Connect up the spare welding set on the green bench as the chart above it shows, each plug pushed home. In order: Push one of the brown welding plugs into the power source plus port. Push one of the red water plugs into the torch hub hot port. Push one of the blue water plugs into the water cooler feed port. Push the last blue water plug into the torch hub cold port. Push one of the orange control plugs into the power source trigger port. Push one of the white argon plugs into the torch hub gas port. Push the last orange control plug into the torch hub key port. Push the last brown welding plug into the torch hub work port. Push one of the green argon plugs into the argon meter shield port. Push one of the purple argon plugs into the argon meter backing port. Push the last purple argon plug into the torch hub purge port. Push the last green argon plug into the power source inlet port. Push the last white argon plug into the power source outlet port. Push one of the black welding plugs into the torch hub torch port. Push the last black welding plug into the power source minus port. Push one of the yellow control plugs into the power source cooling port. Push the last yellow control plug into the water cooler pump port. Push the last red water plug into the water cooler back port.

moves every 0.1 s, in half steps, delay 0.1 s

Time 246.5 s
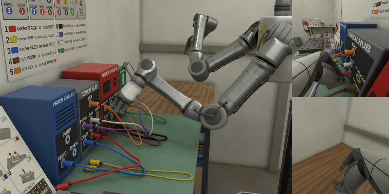C516 R566555710459591488479503598018t515527634i516575636m507547580r489543571e574571639 L465594522443582509514498599000t518454634i518443635m507452579r489457570e569596516

L505494503t502482493i503518492r500500497
L518472524501504504500t502490495i502511495m500501500r500500499
L533450548503506506500t500503499i500498499m500500502r500500502
L541454571503506506500t498512500i499490501m500500503r500500503
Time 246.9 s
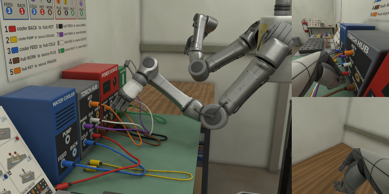C516 R565555710459591488479503598018t515527634i516575636m507547580r489543571e574572639 L469589527442581511516498599000t518455633i518443635m507453577r489457568e569596518

L537472586500506502500t498512500i499489501r500500503e500500542
L532492592500506500500i499492501e503500546
L529506591500506500500t499503500e509502547
L528528583502506500500i499499500e520510544
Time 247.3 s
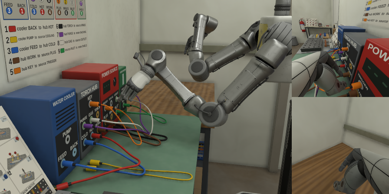C516 R565555710459591488479503598018t515527634i516575636m507547580r489543571e574571639 L475586546441580514520498598007t516466633i517433636m507453580r489457571e571597528

L526550569e529518532
L523574547500502500500e537524517
L518586530500502500500e541526504
L515594518e542526498
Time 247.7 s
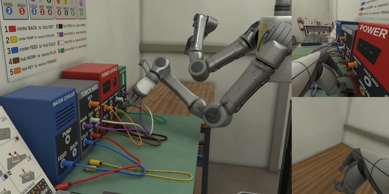C516 R566555710459591488479503598018t515527634i516575636m507547580r489543571e574572639 L480600557442580515522498598007t516466634i516432636m507453580r489457571e578602532

L514588514t500499501e536522497
L511556508
L507520503
hold
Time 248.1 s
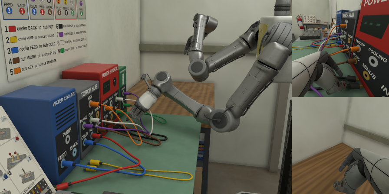C516 R566555710459591488479503598018t515527634i516575636m507547580r489543571e574572639 L481613559442580515522498597006t516465635i516432636m507453580r489457571e584605531

hold
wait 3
L502496498
hold
hold
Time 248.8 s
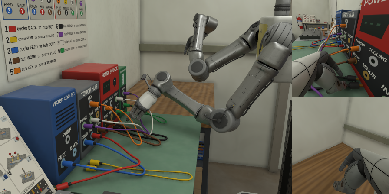C516 R566555710459591488479503598018t515527634i516575636m507547580r489543571e574572639 L481612559442580515522497597006t516465635i516432636m507453580r489457571e584605531

hold
L488516504
L475534508
L471542510
L477540509e481490495
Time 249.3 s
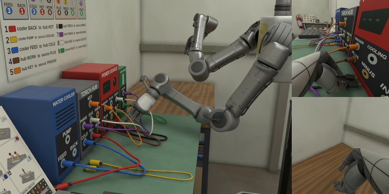C516 R566555710459591488479503598018t515527634i516575636m507547580r489543571e574572639 L478617560442580515522498597006t516465635i516432636m507453580r489457571e582604533

L487536506e479490481
L494530503e486494486
L502516512
L510506525
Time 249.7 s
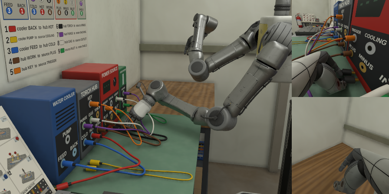C516 R566555710459591488479503598018t515527634i516575636m507547580r489543571e574572639 L475625562442580515522498598006t516465635i516432636m507453580r489457571e580603531

L515498532
L515498532
L513498533
L512494529t500501500i500499500
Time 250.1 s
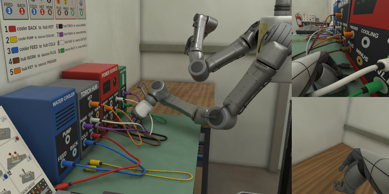C516 R566555710459591488479503598018t515527634i516575636m507547580r489543571e574572639 L477625568442580515522497597006t516465635i516432636m507453580r489457571e581603535

L510478511500496500500t500504500i500496500
L505460491500492500500t500501499i500500499
L496460470500488500500t500503500i500497500
L487468455500484500500t499505500i499495500e475486494
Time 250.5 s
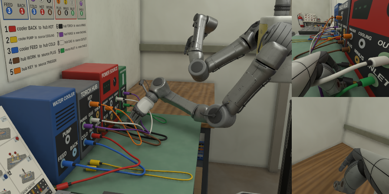C516 R566555710459591488479503598018t515527634i516575636m507547580r489543571e574572639 L479620570441580513519497598009t516467634i517431635m507453580r489457571e580602537

L480478444500480500500i500495500e472484490
L478484447500480500500e475484494
L487492464500488500500
hold
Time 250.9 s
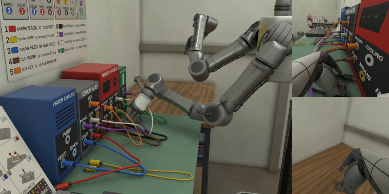C516 R565555710459591488479503598018t515527634i516575636m507547580r489543571e574572639 L474616558440580506506497600016t515472634i517426635m507453580r489457571e576599535

L502496498500498500500
hold
L500500498
L485510496
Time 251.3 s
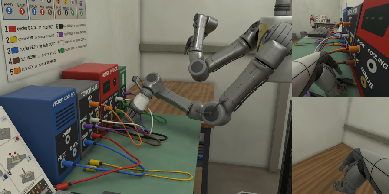C516 R566555710459591488479503598018t515527634i516575636m507547580r489543571e574572639 L474616558440580505505497600017t515472634i517426635m507453580r489457571e575599535

L469520496
L467526497
L475528497
L484526498
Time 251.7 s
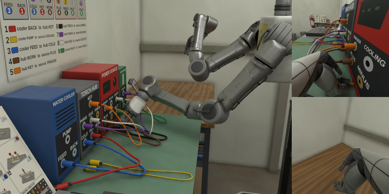C516 R565555710459591488479503598018t515527634i516575636m507547580r489543571e574572639 L468620558440580505505497600017t515472634i517426635m507453580r489457571e572597536

L490524499500504500500t501498500i500502500
L498516502500516500500t501496499
L505506503500530502500t501490498i501508498m500500499r500500498e514518460
L509500505500538502500t500499500i500501500m499500501r499500500e511518440
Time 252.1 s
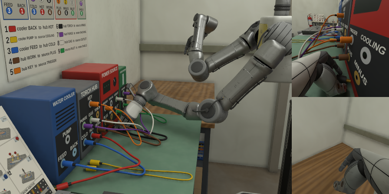C516 R565555710459591488479503598018t515527634i516575636m507547580r489543571e574572639 L466625558441580509512497599013t515470634i517427635m507453580r489457571e574598533

L509498505500540500500t500496499i500505499m499500500r500500499e506510430
L507498505500540500500t500491498i501509498m500500496r500500497e505508435
L507500505500536500500t501490497i501511497m500500496
L505498505502524500500t500493498i501508498m500500497r500500497
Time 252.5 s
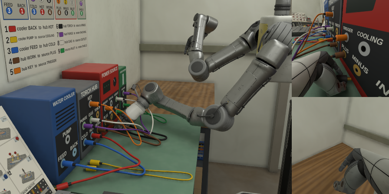C516 R566555710459591488479503598018t515527634i516575636m507547580r489543571e574572639 L468625561446580526541498591007t516466633i517432635m507453576r489457568e576601520

Lt500496499i500504499m500500497r500500497
L502498500t500498500i500502500m500500497r500500497
Lt500499500i500501500m500500497r500499497
Lt500496499i500503499m500500499r500499499
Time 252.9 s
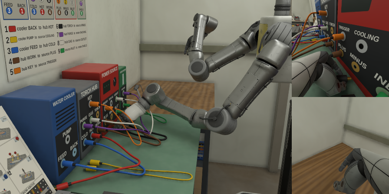C516 R566555710459591488479503598018t515527634i516575636m507547580r489543571e574572639 L468625561448580529545497589008t516467634i517431635m507453573r489456564e576601518

Lt501484495i502514495
Lt503472489i505526489m500500499r500499500
Lt504466485i506532485m500500498r500499498
L502498500t503467485m500500497
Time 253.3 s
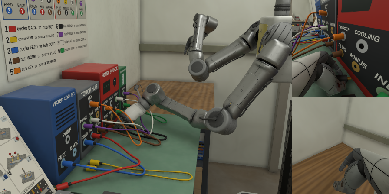C516 R565555710459591488479503598018t515527634i516575636m507547580r489543571e574572639 L468625561448580529545497589005t516464633i525434634m507453572r489455564e576601518

Lt504467485m500500497r500499498
Lt504467485m500499498r500499498
Lt504467485m500499498
Lt504467485
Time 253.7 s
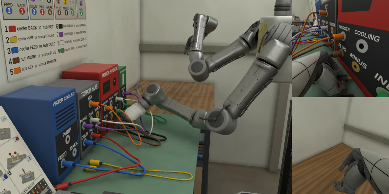C516 R566555710459591488479503598018t515527634i516575636m507547580r489543571e574572639 L468625561447580529545497589005t516465633i517434634m507452568r489454561e576601518

Lt504467485i506530486
L506488497t504467485
L512478496t504467485
L518462497t504467485
L524456499t504467485
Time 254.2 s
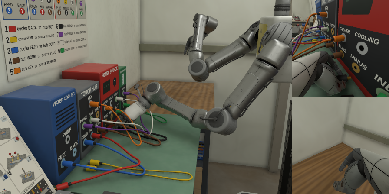C516 R565555710459591488479503598018t515527634i516575636m507547580r489543571e574572639 L470621561447580530545497589005t516465633i517434634m507452568r489454561e577602518

L518468499t504467485
L508486499t504467485
Lt504467485
Lt504467485
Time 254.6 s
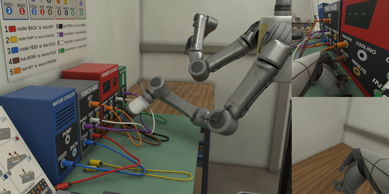C516 R566555710459591488479503598018t515527634i516575636m507547580r489543571e574572639 L472617561447580529545497589005t516465633i517434634m507452568r489454561e577602518

Lt504467485
Lt504467484
L504494497t504467484
L509468495500494500500t504467485e488492504
